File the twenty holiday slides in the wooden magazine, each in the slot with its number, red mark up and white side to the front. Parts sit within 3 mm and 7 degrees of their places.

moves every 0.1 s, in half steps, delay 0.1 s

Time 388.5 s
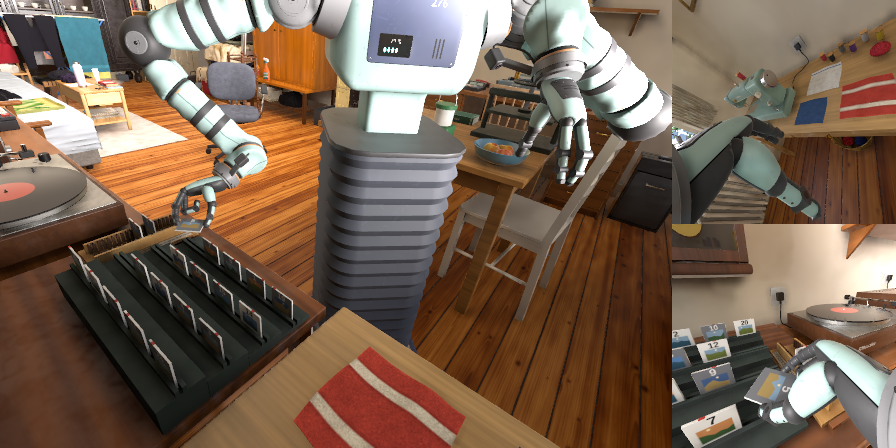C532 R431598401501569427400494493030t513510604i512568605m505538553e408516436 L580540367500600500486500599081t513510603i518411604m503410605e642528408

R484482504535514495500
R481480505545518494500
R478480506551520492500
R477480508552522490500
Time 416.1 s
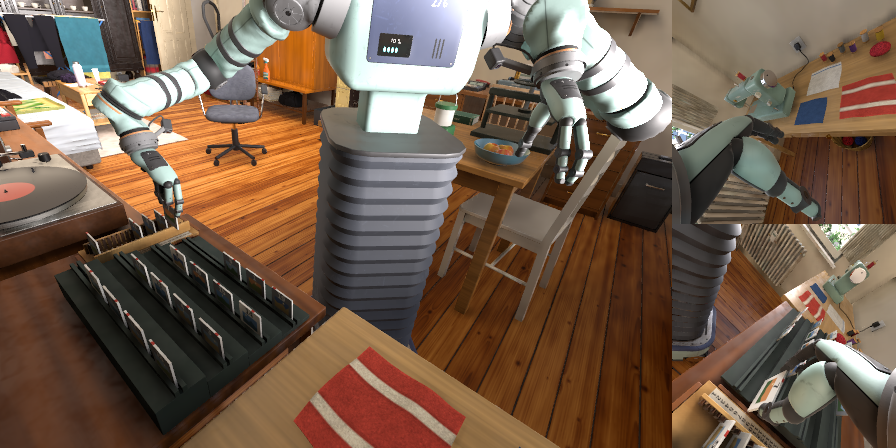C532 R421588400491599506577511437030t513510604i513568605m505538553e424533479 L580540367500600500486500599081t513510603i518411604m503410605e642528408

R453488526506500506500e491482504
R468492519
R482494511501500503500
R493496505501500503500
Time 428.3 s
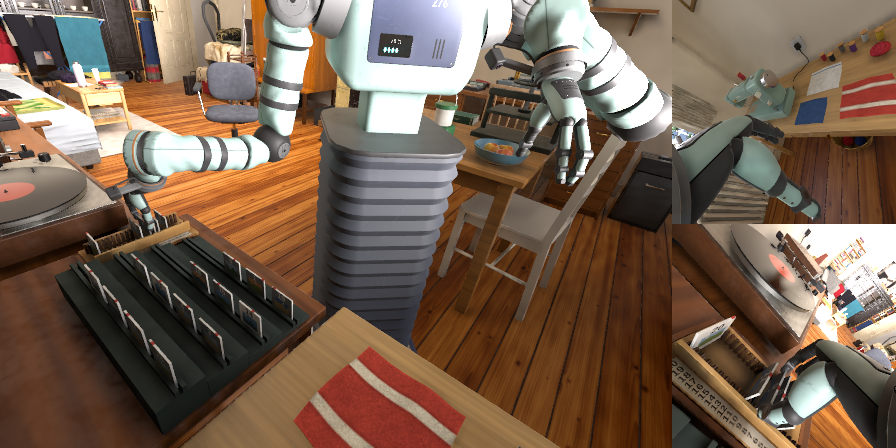C532 R404601404501600502422500563032t513508604i513569605m505537553e467568448 L580540367500600500486500599081t513510603i518411604m503410605e642528408

R499484502t500497500i500503500
R499476502t500496500i500505500m500499503
R502470501500496500500m500499506
R507476492498478496500m500499506e488498516
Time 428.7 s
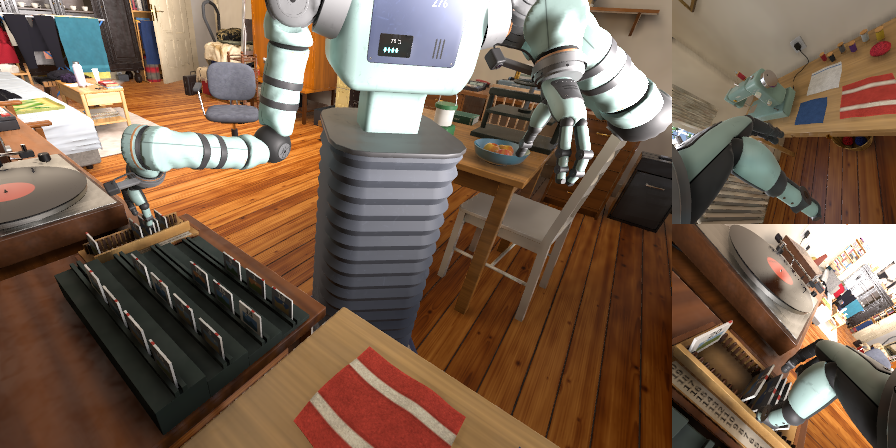C532 R404598404501600501422500563036t513505604i513572605m505537554e467568447 L580540367500600500486500599081t513510603i518411604m503410605e642528408

R508484482495458493500m500500505e473492540
R510484474494440490500m500500504e460486553
R513484469495428485500e447480560
R515486465496422484500e440474556
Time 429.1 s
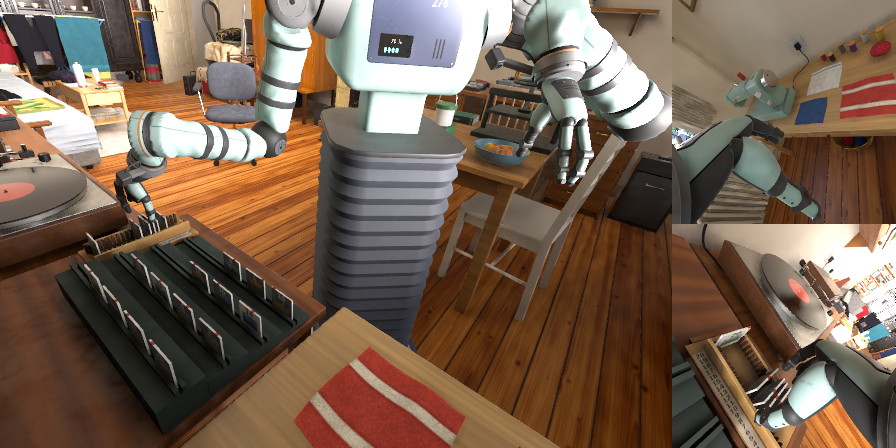C532 R406594400505600500407505537039t513503604i513574605m505536561e462566454 L580540367500600500486500599081t513510603i518411604m503410605e642528408

R516486463497422485500e436468546
R516486463498422487500
R517486462500420488500
R519486463501420491500
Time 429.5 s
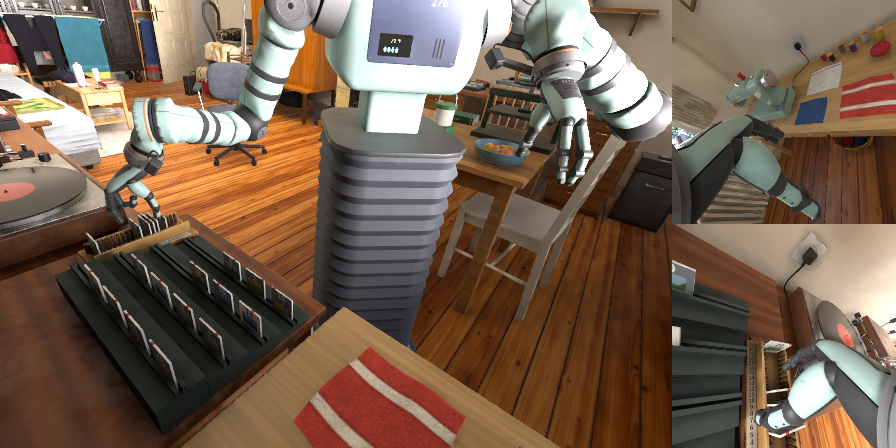C532 R410592392515599505403515479039t513503604i513574605m505536562e449560464 L580540367500600500486500599081t513510603i518411604m503410605e642528408

R519488463501420494500
R519488463500420496500
R518488464499422497500
R518488464497422498500
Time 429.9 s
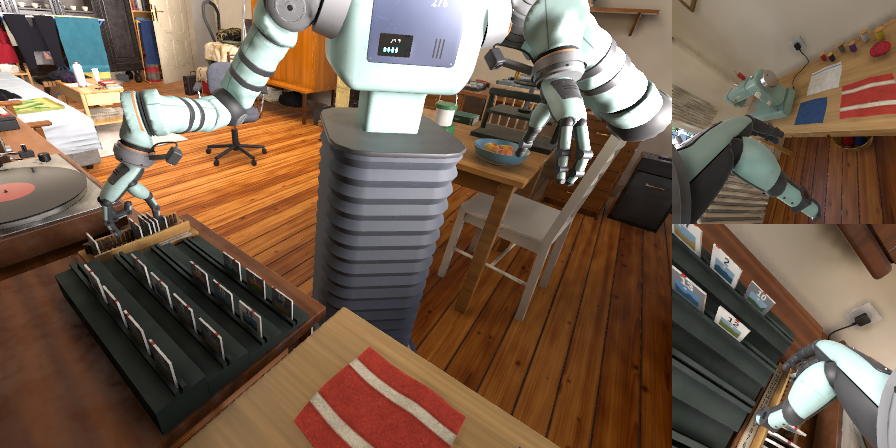C532 R414590384513598516433521428039t513503604i513574605m505536562e436552466 L580540367500600500486500599081t513510603i518411604m503410605e642528408

R521488464496420500500
R521488464493420500500
R520492465489422498500e476484477
R519496467488422497500e484492472
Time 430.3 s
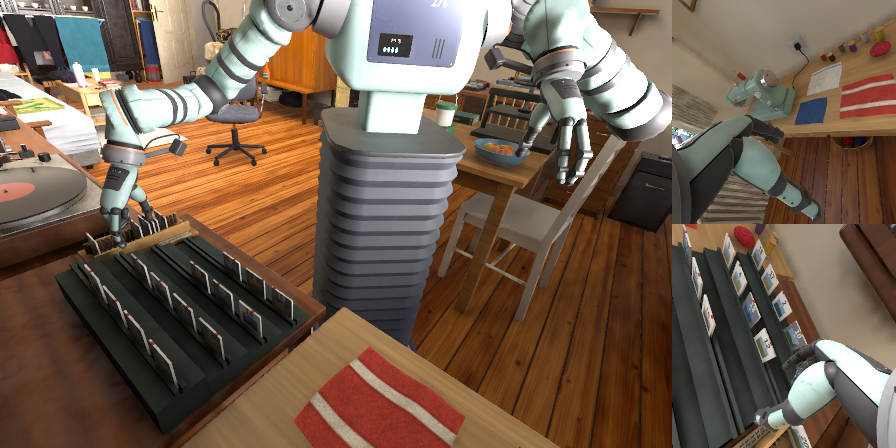C532 R418588375500598518493518402039t513503604i513574605m505536562e426544461 L580540367500600500486500599081t513510603i518411604m503410605e642528408

R517498466486422496500e483492465
R517500466487424495500e485494457
R518500469487426495500e489496450
R515498474488436493500e494498450
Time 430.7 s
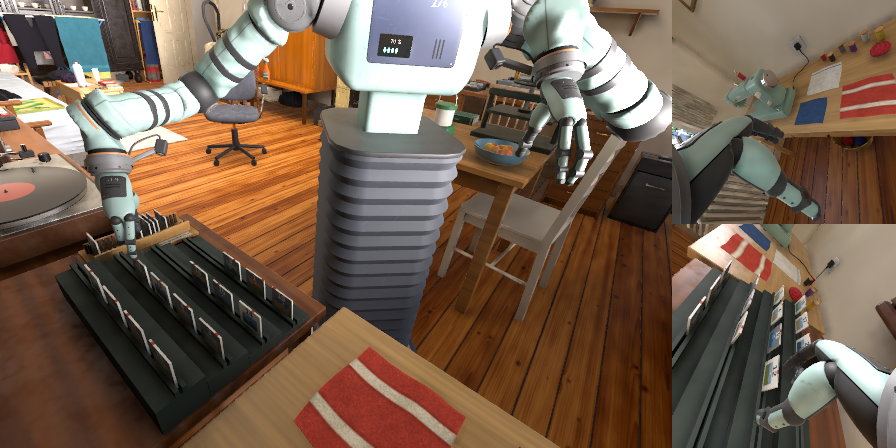C532 R422589367496600508544509410039t513503604i513574605m505536562e423543455 L580540367500600500486500599081t513510603i518411604m503410605e642528408

R511500481491450492500
R507498488494466494500
R506498494497480498500
hold
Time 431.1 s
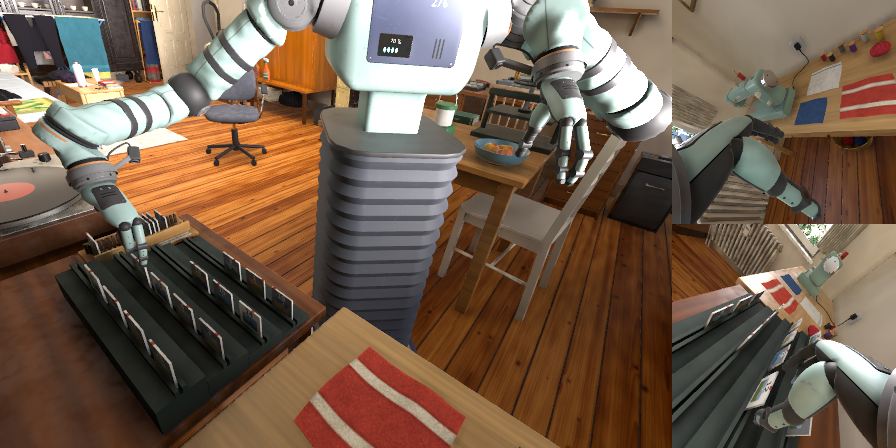C532 R424589362500600500575500434039t513503604i513574605m505536562e422543445 L580540367500600500486500599081t513510603i518411604m503410605e642528408

R502498501500498500500
hold
R502496501
hold
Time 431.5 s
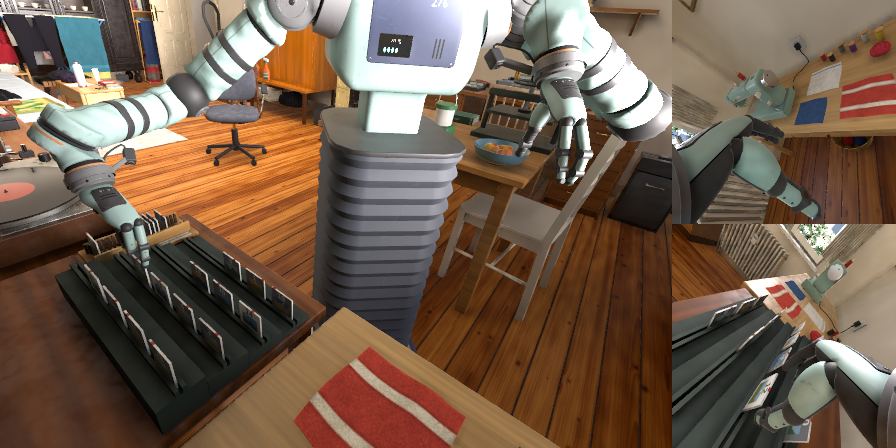C532 R424590362500600500578500437039t513503604i513574605m505536562e422543444 L580540367500600500486500599081t513510603i518411604m503410605e642528408

hold
R503510502t499504500i500497500
R505520503t499506500i500495500
R503518502i500495500
R502512501t500505500i500495500
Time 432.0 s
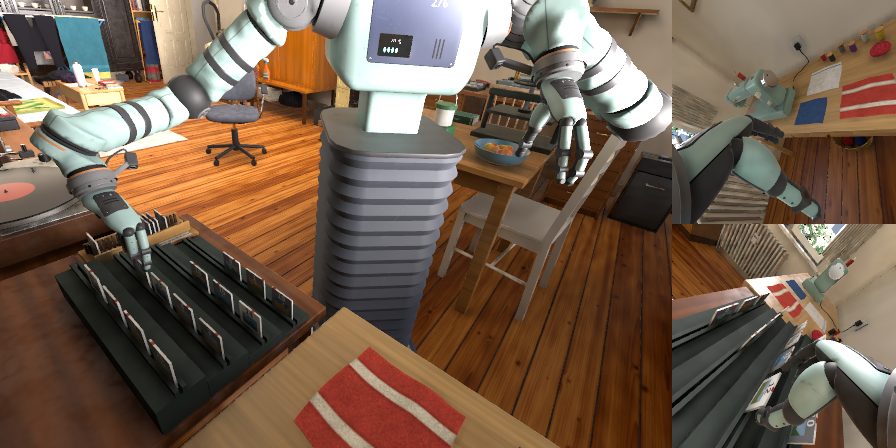C532 R425592362500600500578500437036t513506604i513572605m505536562e423544444 L580540367500600500486500599081t513510603i518411604m503410605e642528408

R502506501t500504500i500495500
Rt500499500i500499500
Rt500504500i500496500
Rt501508500i501492500m500500498
Rm500500497
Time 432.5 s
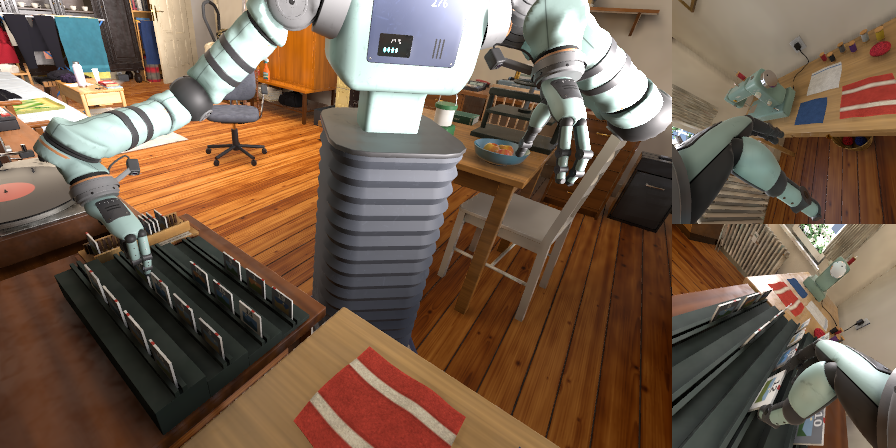C532 R425594361500600500578500437031t512508604i513568605m505536562e424545443 L580540367500600500486500599081t513510603i518411604m503410605e642528408

R501496503t501509499i501491499
R501488503m500500497
R501480503m500500497
R502470504
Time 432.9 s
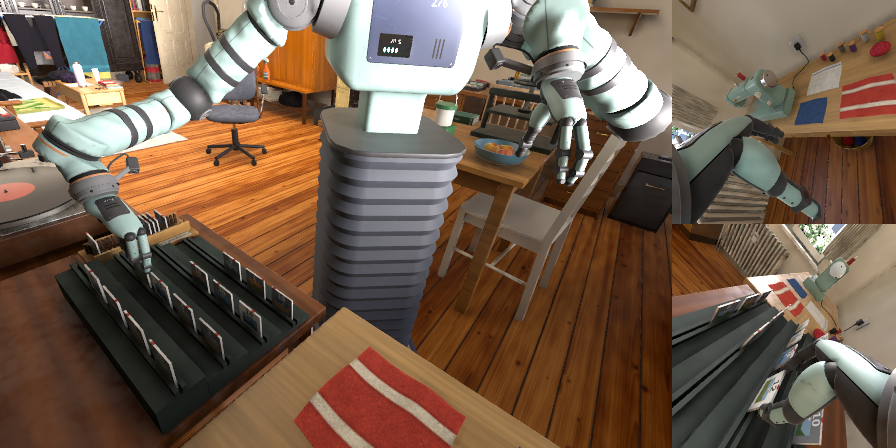C532 R425593362500600500578500437030t513509604i513567605m505536559e424544444 L580540367500600500486500599081t513510603i518411604m503410605e642528408

R500464504
R488470521501498503500t500509500m500500497
R476482542504498505500
R465488561506500506500
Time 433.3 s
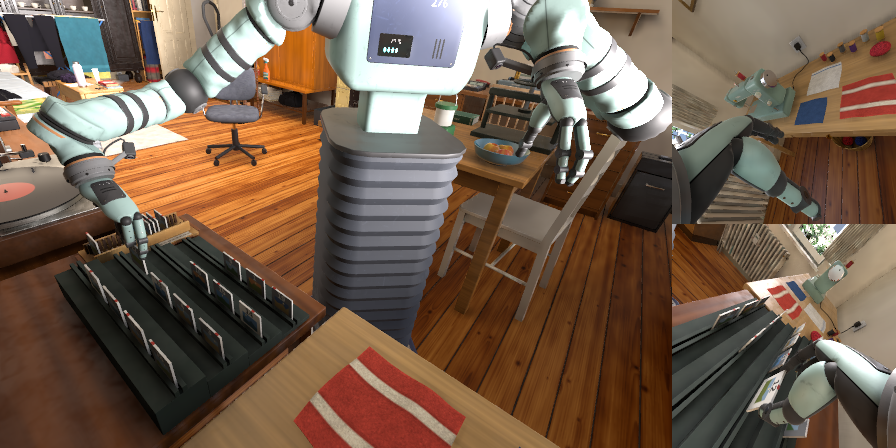C532 R423587365499600501578501437030t513509604i513567605m505536556e421541446 L580540367500600500486500599081t513510603i518411604m503410605e642528408

R458490573505502507500e492484553
R454492575505500507500m500501499
R454492575507500508500
R455494574507500508500
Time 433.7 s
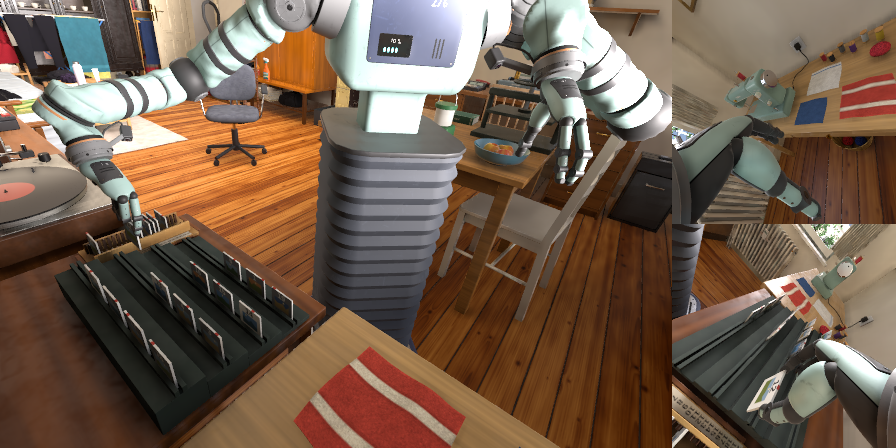C532 R411586382492600505577509437030t512509605i513567605m505537554e418536461 L580540367500600500486500599081t513510603i518411604m503410605e642528408

R457496570508500507500
R465496561506500506500
R472498549504500505500
R481498533504500505500
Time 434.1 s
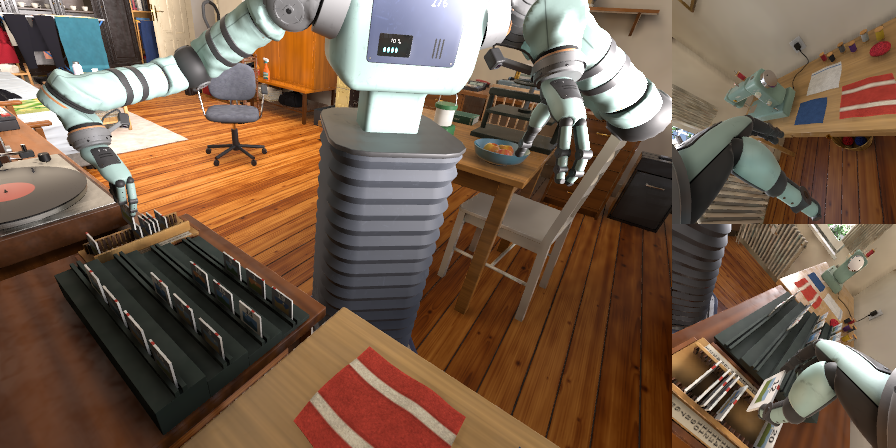C532 R404586394488599509577514438030t512509605i513567605m505537554e418532468 L580540367500600500486500599081t513510603i518411604m503410605e642528408

R491496520e504500509
R496496511
hold
hold
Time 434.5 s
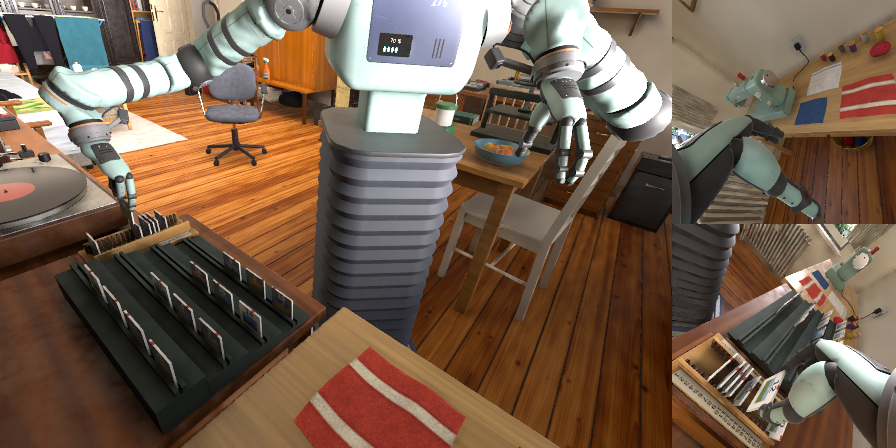C532 R401586398487599510577517438030t512509605i513567605m505537554e419531470 L580540367500600500486500599081t513510603i518411604m503410605e642528408

hold
hold
R503516499499502502500
R503532499499504502500
R502530501
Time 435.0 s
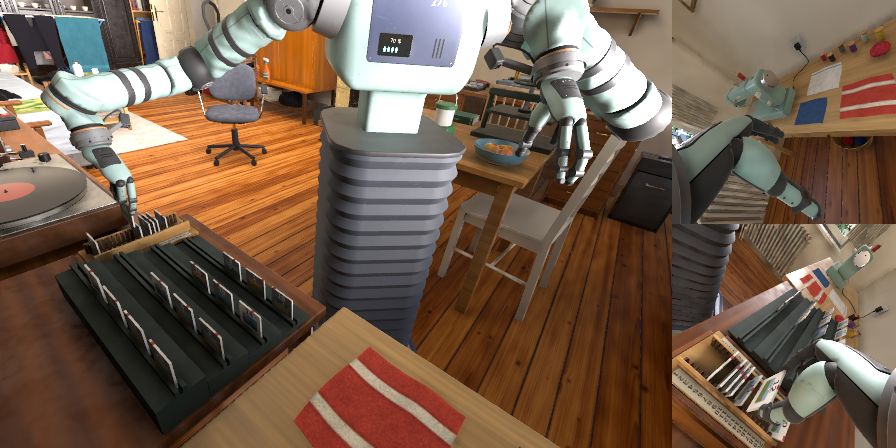C532 R401590398487599510576517437030t512509605i513567605m505537554e420534470 L580540367500600500486500599081t513510603i518411604m503410605e642528408

R502522501
R503514499
R504508500
R504504500t501510499m500501499
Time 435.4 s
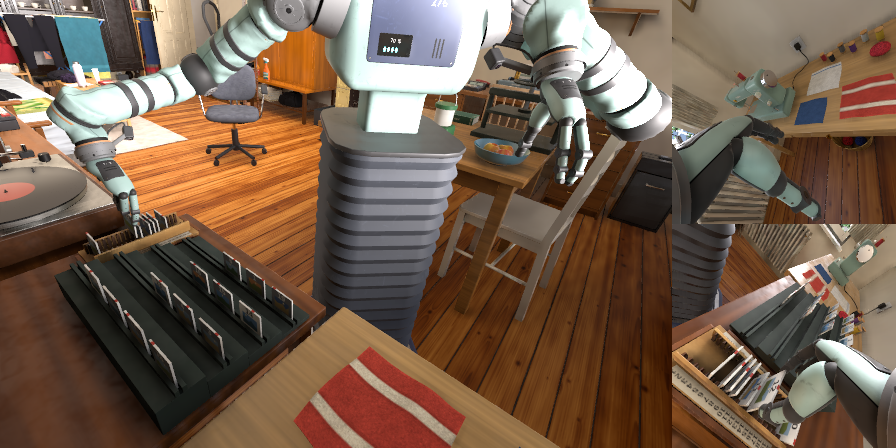C532 R401594398487599510575517436030t512509605i513567605m505537554e421536469 L580540367500600500486500599081t513510603i518411604m503410605e642528408

R504502500
R503502499497500498500
R502502501494500494500
R498502503492500491500
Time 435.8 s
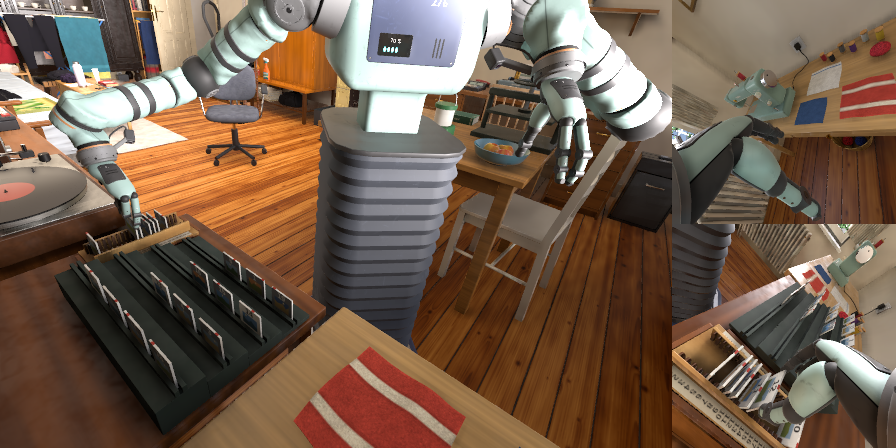C532 R402596397489599508576514436031t512509604i513567605m505538553e422537468 L580540367500600500486500599081t513510603i518411604m503410605e642528408

R496504507489500487500
R496508507490500490500
R497512505493500492500
R497516505494500494500
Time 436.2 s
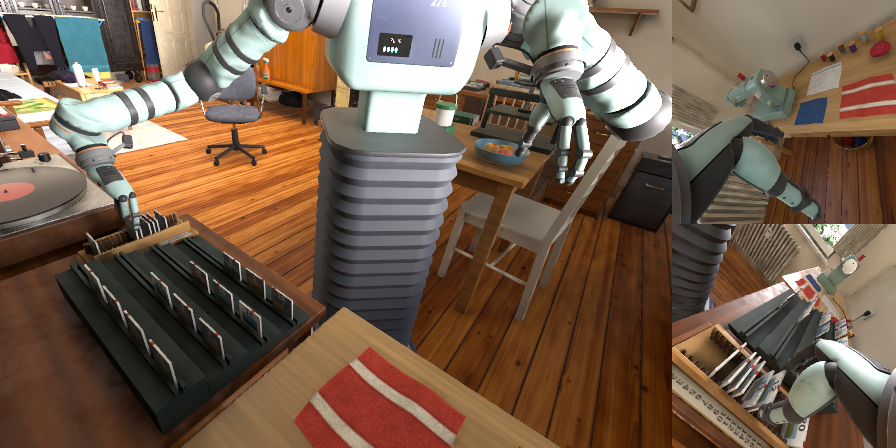C532 R401598398497600502576503436031t512509604i513567605m505538553e423539468 L580540367500600500486500599081t513510603i518411604m503410605e642528408

R498516503
R501508503498500499500
hold
hold
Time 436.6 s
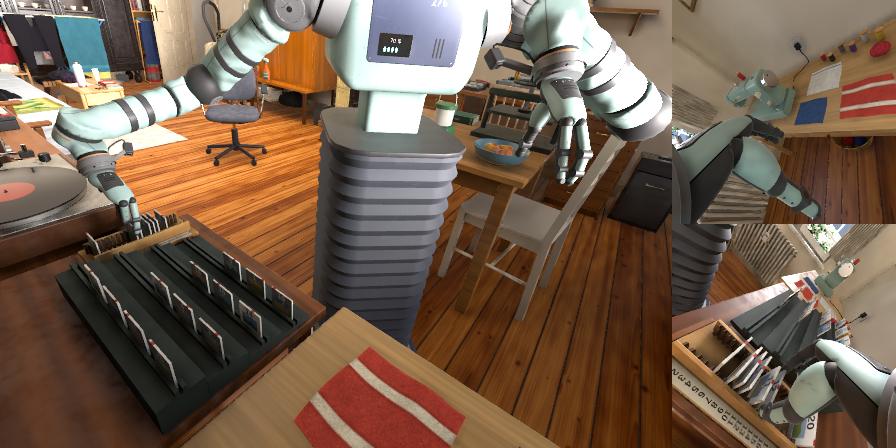C532 R400601399499600500576501436031t512509604i513567605m505538553e424541467 L580540367500600500486500599081t513510603i518411604m503410605e642528408

R502498501t501507500i500494500
Rt500502500i500498500
Rt500499500i500501500
R501494503t500499500i500501500
R501488503t500498500i500502500
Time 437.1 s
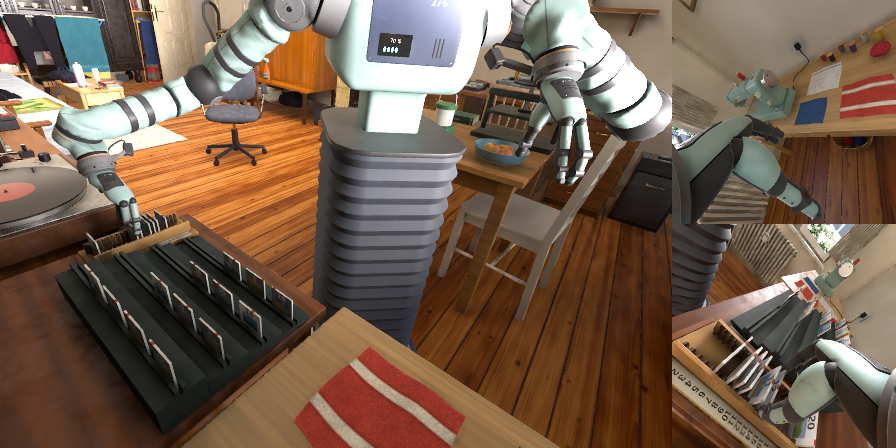C532 R400601398499600500576501436033t512508604i513569605m505538553e424541467 L580540367500600500486500599081t513510603i518411604m503410605e642528408

R502482501t500498500i500502500
R502474501t500495500i500506500m500500501
R504466498t500496500i500505500m500499504
R509468475m500500505
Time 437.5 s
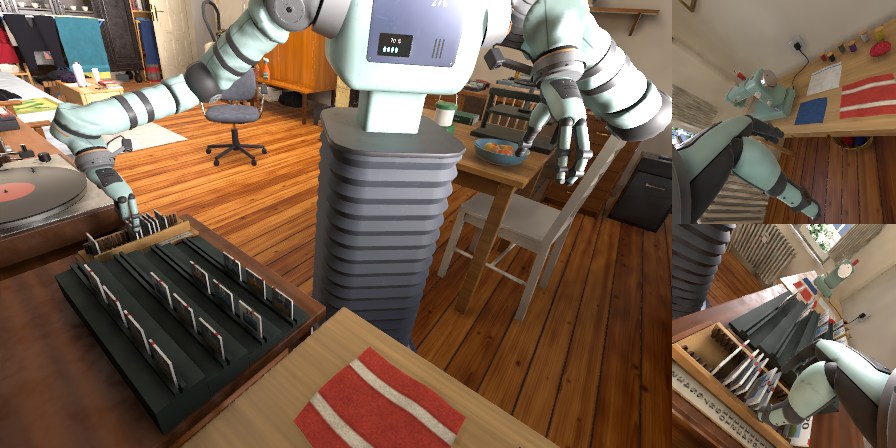C532 R400598398498600500576501435036t512506604i513571605m505538553e424539468 L580540367500600500486500599081t513510603i518411604m503410605e642528408

R516470449t500499500m500500505
R523468423m500500505
R529468406501498498500m500499504e486504432
R530470400t500501500m500499504
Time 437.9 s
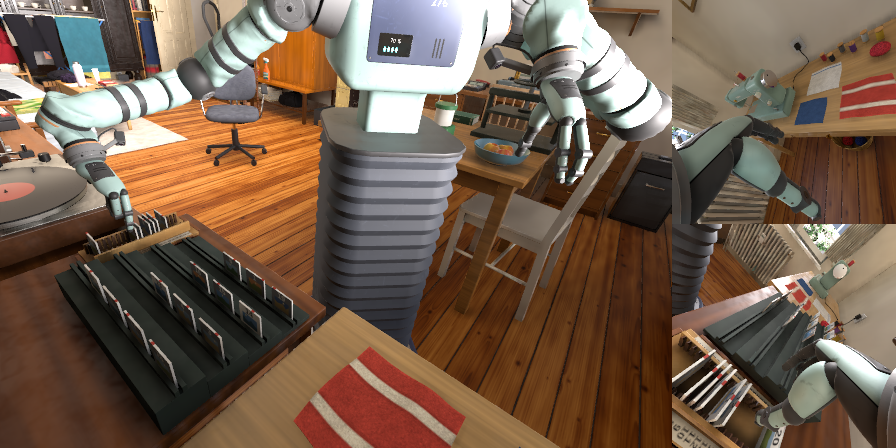C532 R403592388498600500576501436040t512503604i513575605m505538559e420538462 L580540367500600500486500599081t513510603i518411604m503410605e642528408

R530472400
R529478401
R529484406498500499500
R525488420
